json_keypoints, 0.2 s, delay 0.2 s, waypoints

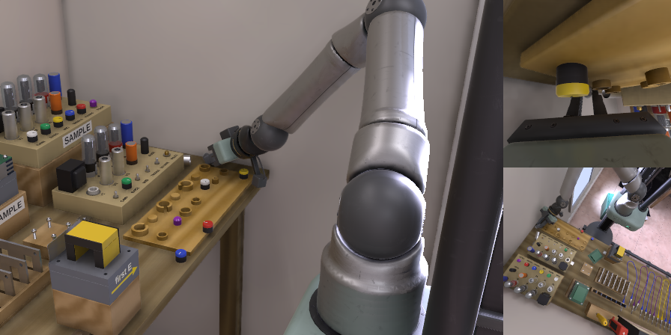R 493 -479 18, 72 -38 -57, 47 88 0, 17. Camera -54 745 660, 31 -84 -44, -93 -36 3
{"arm": {"points": [406.7, -432.6, 87.2, 484.7, -495.1, 18.2, 502.2, -462.0, 18.2]}}

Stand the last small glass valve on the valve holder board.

{"arm": {"points": [406.3, -431.6, 105.5, 488.4, -486.5, 36.6, 497.7, -468.8, 36.6]}}
